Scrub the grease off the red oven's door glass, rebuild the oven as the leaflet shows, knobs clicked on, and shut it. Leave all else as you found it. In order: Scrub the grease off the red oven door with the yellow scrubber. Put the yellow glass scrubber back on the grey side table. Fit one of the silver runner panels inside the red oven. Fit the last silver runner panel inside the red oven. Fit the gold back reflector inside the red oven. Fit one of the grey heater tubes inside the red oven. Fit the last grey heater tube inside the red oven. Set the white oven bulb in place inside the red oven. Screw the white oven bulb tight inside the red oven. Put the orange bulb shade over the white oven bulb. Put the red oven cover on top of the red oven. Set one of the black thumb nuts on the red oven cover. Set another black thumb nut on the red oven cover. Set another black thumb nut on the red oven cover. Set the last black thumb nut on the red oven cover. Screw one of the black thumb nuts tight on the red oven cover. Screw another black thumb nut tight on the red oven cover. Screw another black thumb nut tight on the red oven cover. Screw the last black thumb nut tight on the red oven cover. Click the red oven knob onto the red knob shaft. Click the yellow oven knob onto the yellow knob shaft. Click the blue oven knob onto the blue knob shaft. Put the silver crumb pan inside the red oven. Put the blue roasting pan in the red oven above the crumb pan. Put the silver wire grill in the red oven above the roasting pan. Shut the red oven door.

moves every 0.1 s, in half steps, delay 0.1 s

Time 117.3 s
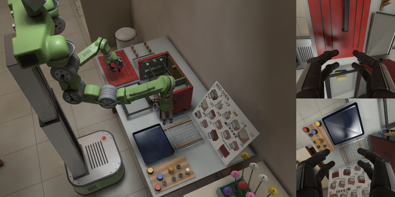C551 R516792449503600496502504600065t518455647i518536647m482538647r482464647e441753456 L430829596526596509589473536034t519525647i518475647m482475646r482525647e354779543

R506544383499564494500t500511500i500495500m500489500r500505500 L413504598493500526500
R502546385499564494500t500512500i500495500m500494500r500505500 L418504593493500526500
R500546384497564494500t500512500i500497500m500496500r500503500 L423504584492500524500
R500544384497564494500t500502500i500493499m500494499r500507499 L439502563496500519500
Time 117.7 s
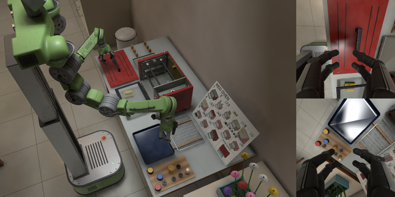C551 R517802424503600495548503587043t518468647i518526647m482525647r482474647e442758447 L412830617510599502592490537034t519525647i518475647m482475646r482525647e364778552

R500544386497564493500t500508497i500483495m500484495r500517495 L459502541498500513500
R499542392498558492500t500501500i500499500m500499500r500501500 L479502516500500508500
R501538402499552494500t500509498i500493498m500493498r500507498 L491500506
R502528428497540496500t500500501i500509502m500508502r500491502
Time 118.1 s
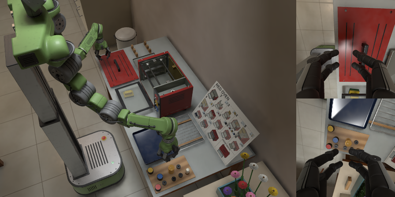C551 R516812399504600492583502556023t518476645i518515644m482515644r482485644e445760437 L403830627501600499593499537034t519525647i518475647m482475646r482525647e368777559

R501518455497526496500
R500506480497512496500i500507502r500493502
hold
hold
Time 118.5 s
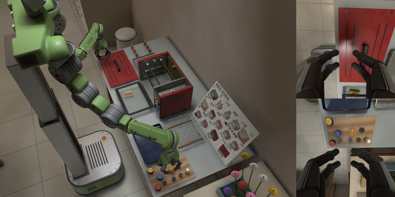C551 R517817388504599491593500537030t518477646i518523646m482522646r482477646e447759432 L403830627500600500593500537034t519525647i518475647m482475646r482525647e368777559

R498498502500500500500
hold
hold
hold
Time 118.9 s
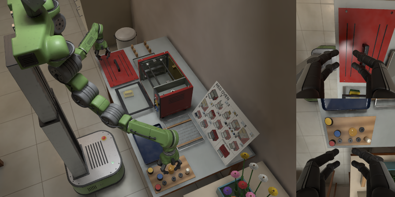C551 R517816388504599490593500537031t518476646i518523647m482523646r482477647e448759432 L403830627500600500593500537034t519525647i518475647m482475646r482525647e368777559

hold
R496496503 L496500503
R497496505
L496500503
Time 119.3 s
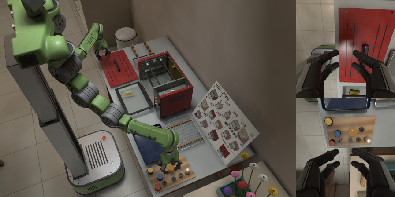C551 R517816388504599490593500537031t518476646i518523647m482523646r482477647e447759432 L403830627500600500593500537034t519525647i518475647m482475646r482525647e368777559

hold
hold
L498500500
B503500500
B512498500
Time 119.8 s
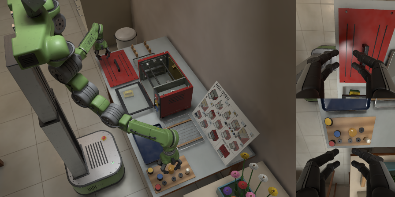C551 R517816388504599490593500537031t518476646i518523647m482523646r482477647e447759432 L403830627500600500593500537034t519525647i518475647m482475646r482525647e368777559

B525496499
B537495498
B544495498
B545494499
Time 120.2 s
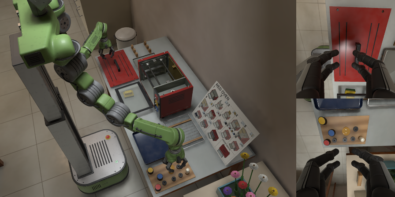C551 R527816390504599490593500537031t518476646i518523647m482523646r482477647e456759434 L413830630501600500593499537034t519525647i518475647m482475646r482525647e377777562

B541494499
B532496499
B520498499
hold
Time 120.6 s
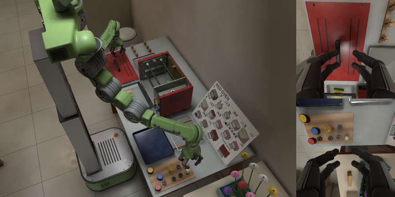C551 R545817395503599490593501537031t518476646i518523647m482523646r482477647e473759438 L432831634499600500593501537034t519525647i518475647m482475646r482525647e394777566

hold
hold
hold
hold
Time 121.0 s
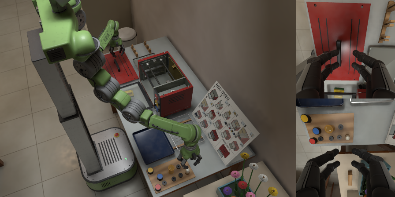C551 R543816394504599490593500536031t518476646i518523647m482523646r482477647e474759439 L430830634501600500593500537034t519525647i518475647m482475646r482525647e395777566

hold
hold
hold
hold
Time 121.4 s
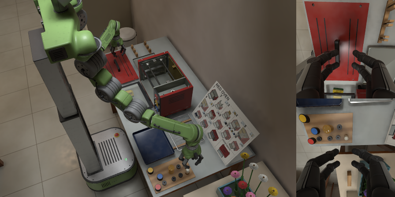C551 R545817395503599490593501537031t518476646i518523647m482523646r482477647e475759439 L432831634500600500593500537034t519525647i518475647m482475646r482525647e396777567

hold
R498516500
R500538502
R503560504
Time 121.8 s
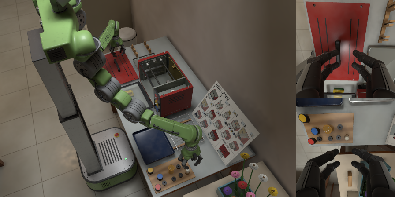C551 R544819394503599490593500537031t518476646i518523647m482523646r482477647e475759439 L431830634500600500593500537034t519525647i518475647m482475646r482525647e396777566

R503570504
R500560502
R498538500
R498520500
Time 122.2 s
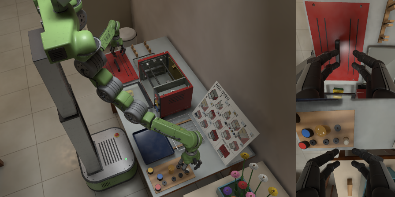C551 R545832395503599490593501537031t518476646i518523647m482523646r482477647e476760438 L432830634500600500593500537034t519525647i518475647m482475646r482525647e396777567

R496510503500498498500
R498504502
hold
hold
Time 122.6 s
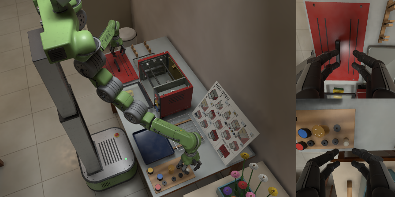C551 R545834395504599490593500537031t518476646i518523647m482523646r482477647e476761438 L431830634500600500593500537034t519525647i518475647m482475646r482525647e396777566

hold
hold
R496504503489500494500
R497512505475500489500
R494522511458502484500
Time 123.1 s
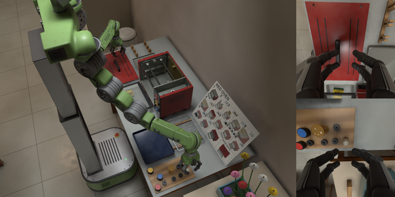C551 R545835395505599487593500537031t518476646i518523647m482523646r482477647e474762440 L431830634500600500593500537034t519525647i518475647m482475646r482525647e396777566

R494526513445502478500
R495536515442500475500
R496542513449498477500
R498542509469498486500
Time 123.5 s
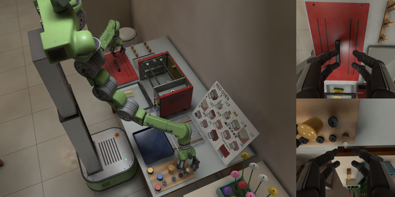C551 R545841396518587454593500537031t518476646i518523647m482523646r482477647e462773452 L431830634500600500593500537034t519525647i518475647m482475646r482525647e396777566

R498536502486500492500
R500520500
R498510500
R498500500
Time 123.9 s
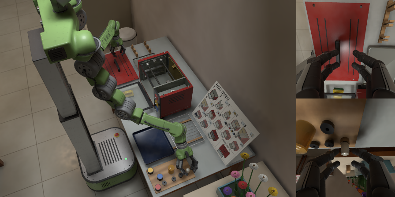C551 R545848397523578442593500537031t518476646i518523647m482523646r482477647e460775455 L431830634500600500593500537034t519525647i518475647m482475646r482525647e396777567

hold
Rt500502500i500497500m500498500r500503500
R498498498500500498500t500508500i500494500m500495500r500506500
R500500498t500509500
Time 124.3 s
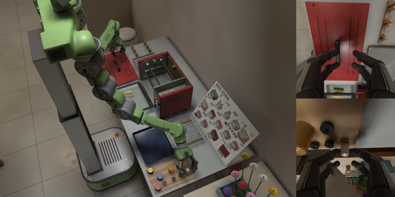C551 R545848397523578442593500537030t518477646i518523647m482523646r482477647e460775455 L431830634500600500593500537034t519525647i518475647m482475646r482525647e396777566

Rt500504500i500494500m500495500r500506500
Rt500499500i500498500m500495500r500505500
Rt500502500i500497499m500498500r500503499
Rt500508498i500491497m500493498r500508497
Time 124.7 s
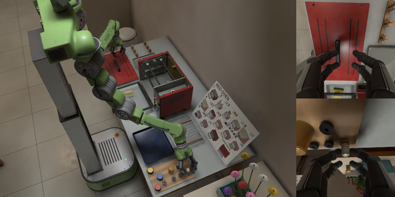C551 R545848397524578442593499537020t518482647i518518647m482517646r482484647e460776455 L431830634500600500593500537034t519525647i518475647m482475646r482525647e396777567

Rt500512496i500485494m500488495r500513494
Rt500513495i500483493m500487494r500513494
Rt500514495i500482493m500490496r500510496
R498494500
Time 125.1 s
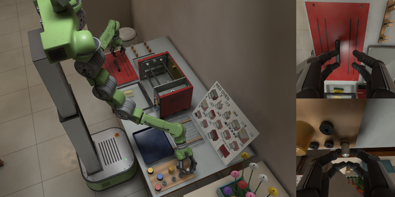C551 R545848397524578442593499537017t518484647i518517646m482507643r482494642e460776455 L431830634500600500593500537034t519525647i518475647m482475646r482525647e396777567

R498480500t500513495r500506498
R498460500
R498440500t500512495i500483494m500495498r500505498
R497428505500500502500i500484494m500496498r500504498
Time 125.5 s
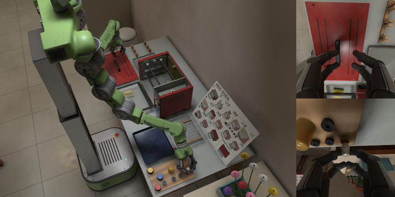C551 R545844397524578442593499537017t518484647i518517646m482507643r482495643e458776456 L431830634500600500593500537034t519525647i518475647m482475646r482525647e396777567

R495414527t500511496i500485495r500503499
R491406557m500497499
R489410582t500510496
R488418596i500486495r500502499
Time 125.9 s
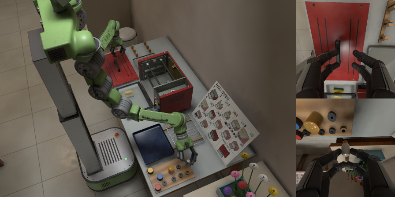C551 R544827403524578442593499537017t518484647i518517647m482507643r482494643e454776459 L431830634500600500593500537034t519525647i518475647m482475646r482525647e396777566

R487420600m500498499
R485422601t500509496i500487495
R487424600r500501499
R487424602
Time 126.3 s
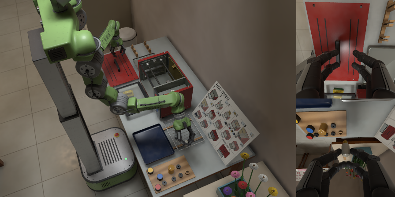C551 R542809424524578442593499537017t518484647i518517647m482508644r482494643e451775464 L431830634500600500593500537034t519525647i518475647m482475646r482525647e396777567

R490428606t500511496i500485495m500496498r500503499
R491434610t500513495i500483493m500494497r500506497
R492444616i500482493r500507497
R493454620m500494497
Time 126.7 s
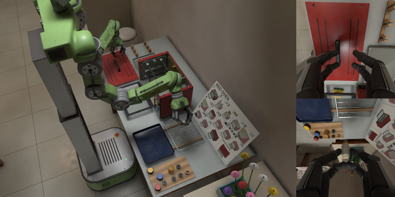C551 R540794446524578442593499537017t518484647i518517647m482507643r482494643e454772470 L431830634500600500593500537034t519525647i518475647m482475646r482525647e396777567

R495464621r500506498
R498470625500500500500
R494478627
R488484625t500512495i500483494m500495498r500505498
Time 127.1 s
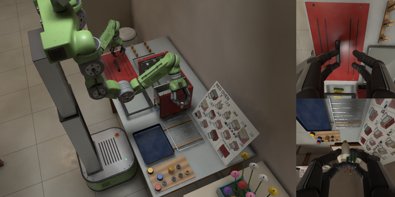C551 R539786472524578442593500537017t518485647i518517647m482507643r482495643e459766479 L431830634500600500593500537034t519525647i518475647m482475646r482525647e396777566

R478492618e510458553 Le500502502
R474498607e503454546 Le500504502
R475502578i500484494m500496498r500504498e498464533 Le500504502
R479502549e498476521 Le500504502
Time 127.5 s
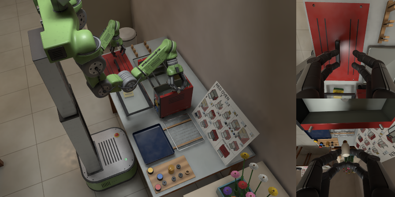C551 R536784497524577441593500537017t518484646i518517647m482507643r482495643e461757490 L431830634500600500593500537034t519525647i518475647m482475646r482525647e396777566

R487502525t500511495e498484511 Le500504502
R494500511t500511496
R496500503
hold
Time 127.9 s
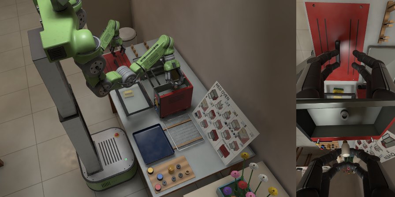C551 R533785505524577441593500537017t518485646i518517647m482507643r482495643e461754494 L431830634500600500593500537034t519525647i518475647m482475646r482525647e396778567

R498500498
hold
hold
Ri500485495r500503499
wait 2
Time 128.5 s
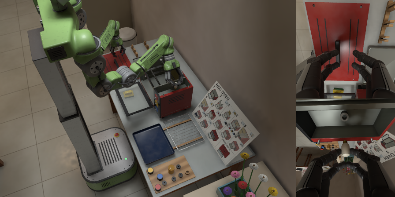C551 R533785506524578442593500537017t518484647i518517647m482507643r482495643e461754494 L431831634500600500593500537034t519525647i518475647m482475646r482525647e396778567

R499498496t500510496i500486495m500497499r500503499
R501500494r500502499
Rm500498499
hold
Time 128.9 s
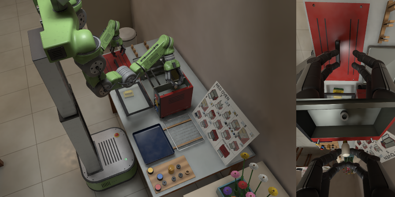C551 R534785505524578442593500537017t518485647i518517647m482508643r482495643e461754494 L431831634500600500593500537034t519525647i518475647m482475646r482525647e396778567

hold
R492504512
R487512525e498494513
R482524532e497498515
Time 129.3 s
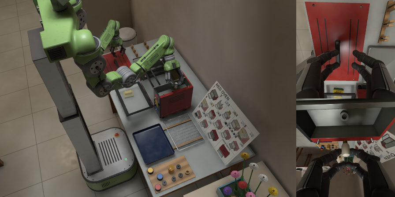C551 R533786506524578442593500537017t518485647i518517647m482508643r482494643e461754494 L431830634500600500593500537034t519525647i518475647m482475646r482525647e396778567

R482536532e497508515
R488546521
R494548511
R498542502
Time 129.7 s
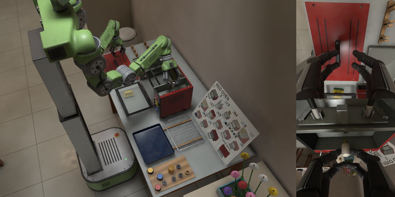C551 R530793513524577441593500537017t518485647i518517647m482508643r482494643e460755497 L431831634500600500593500537034t519525647i518475647m482475646r482525647e396778567

R499532496
R499516496
hold
hold
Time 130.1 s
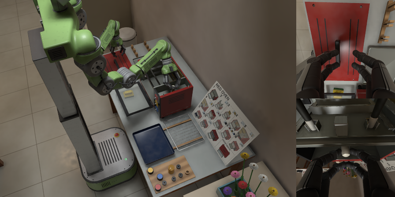C551 R530800513524578441593500537017t518485647i518517647m482508643r482494643e460759497 L431831634500600500593500537034t519525647i518475647m482475646r482525647e396778567

R497498496
hold
R499502496
R500506498
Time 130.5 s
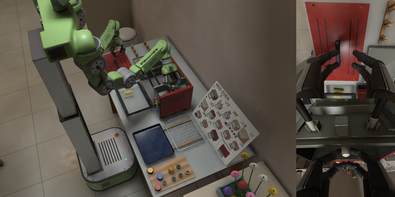C551 R530800513524578442593500537017t518485647i518517647m482508643r482494643e460759497 L431831634500600500593500537034t519525647i518475647m482475646r482525647e396778567

R500508498
R498508498
R498508498
R498506498
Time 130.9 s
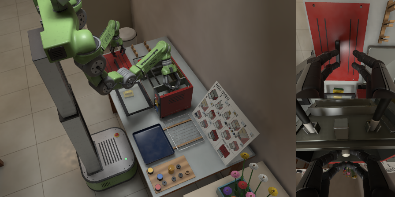C551 R530802513524578442593500537017t518485647i518517647m482508643r482494643e460760497 L431831634500600500593500537034t519525647i518475647m482475646r482525647e396778567

R500498498
Rm500496498r500503498
hold
hold
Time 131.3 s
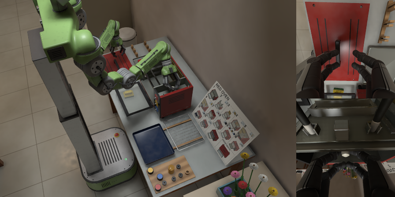C551 R530802513524578442593500537017t518484647i518517647m482508643r482495643e460760497 L431831634500600500593500537034t519525647i518475647m482475646r482525647e396778567

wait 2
Ri500488496m500497499r500503499
Rt500505499i500494499m500499500r500501500
Rt500499500i500501500m500501500r500499500
R500498498
Rt500499500i500502500m500502500r500498500
Rt500498500i500502500m500502500r500498500
Rt500497499i500504500m500504500r500496500
Rt500497499i500502500
Rm500505501r500493501
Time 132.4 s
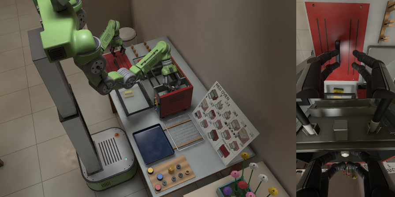C551 R530802514524578442593500537024t518480647i518520647m482510643r482491643e460760497 L431831634500600500593500537034t519525647i518475647m482475646r482525647e396778567

Rt500499500m500506502r500492502
Rt500501500m500507503r500492503
Rt500501500r500494502
Rm500504501
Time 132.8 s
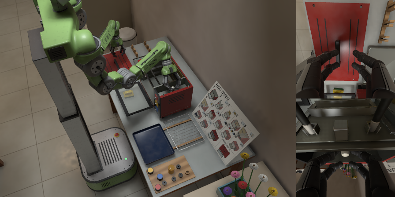C551 R530802514524578442593500537027t518478646i518521647m482517645r482483645e460760497 L431831634500600500593500537034t519525647i518475647m482475646r482525647e396778567

R498498498r500498501
hold
R499488496502494502500
R501472496505486503500r500499500
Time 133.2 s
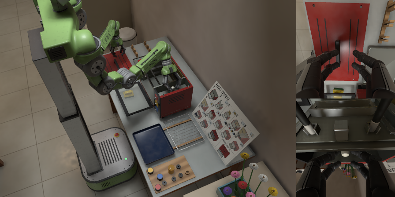C551 R530802514524578442593500538026t518479646i518521647m482521646r482480646e460760497 L431831634500600500593500537034t519525647i518475647m482475646r482525647e396778567

R501468496507482503500
R501476494507480503500
R499486494507484503500
R499492496505490503500
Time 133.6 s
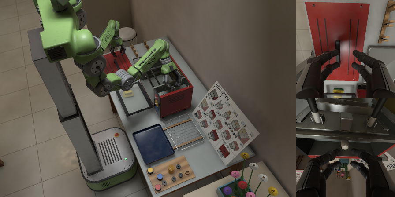C551 R531797513530581449587500550026t518479646i518521647m482521646r482479646e457760494 L431831634500600500593500537034t519525647i518475647m482475646r482525647e396778567

R500494498502494502500
hold
hold
hold
